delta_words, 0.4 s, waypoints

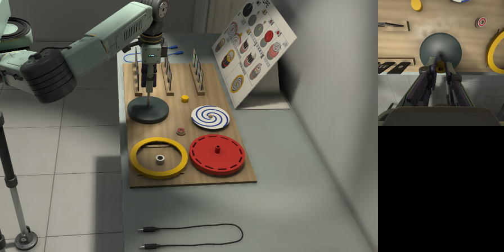R -57 712 1102, 0 100 0, 15 0 -99, 18. Base. Camera 826, 5 61 79, 100 -9 0

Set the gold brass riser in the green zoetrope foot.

R down 53 tipaway 0 close 8
